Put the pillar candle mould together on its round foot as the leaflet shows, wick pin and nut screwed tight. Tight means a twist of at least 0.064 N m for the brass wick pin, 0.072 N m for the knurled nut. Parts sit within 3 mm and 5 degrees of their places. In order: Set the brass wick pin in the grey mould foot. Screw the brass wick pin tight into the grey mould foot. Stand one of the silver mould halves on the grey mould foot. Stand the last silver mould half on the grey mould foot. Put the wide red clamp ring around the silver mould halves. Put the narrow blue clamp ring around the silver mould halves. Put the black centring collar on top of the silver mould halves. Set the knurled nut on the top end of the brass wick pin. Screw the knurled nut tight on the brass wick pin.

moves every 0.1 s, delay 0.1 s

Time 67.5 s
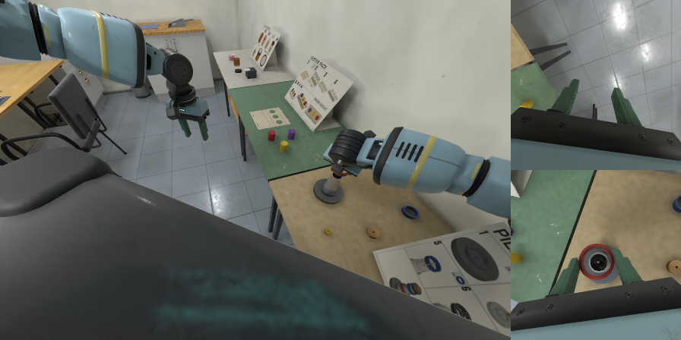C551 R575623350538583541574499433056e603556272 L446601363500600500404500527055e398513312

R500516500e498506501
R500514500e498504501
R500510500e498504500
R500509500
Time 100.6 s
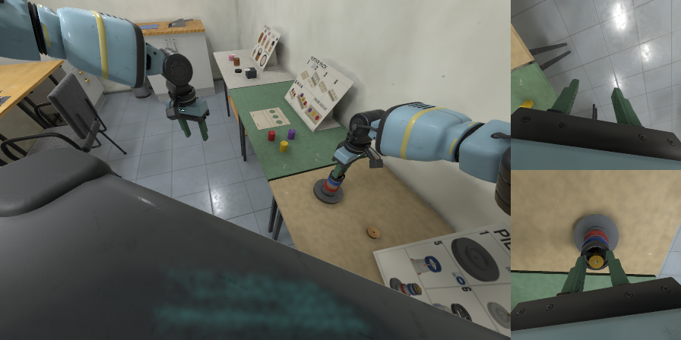C551 R574630349500600500417500445031e590546279 L446601362500600500404500527055e398513312

R499499500500491500500
R499500500500475500500
R500501500500460500500e499501500
R500501500500450500500
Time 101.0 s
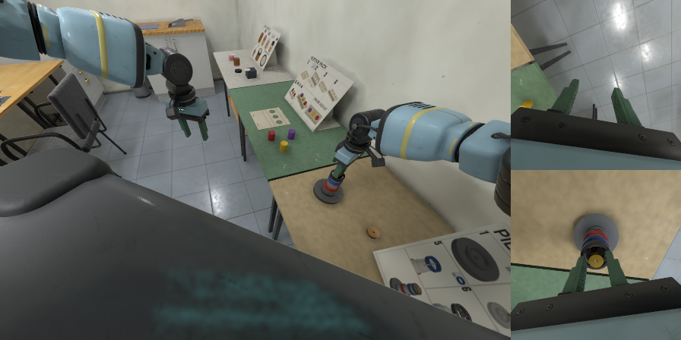C551 R574629349500600500427500431031e590546279 L446601362500600500404500527055e398513312

R500500500500445500500
R500501499500443499500
R500500500500442499500
R500500500500442500500
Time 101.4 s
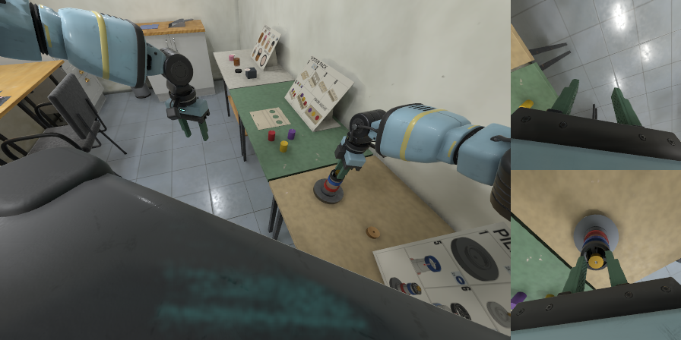C551 R574630349500600500498500400031e591548279 L446601363500600500404500527055e398513312

R500501500500442500500
R500501500500442500500
R500500500500443499500
R500500500500443499500
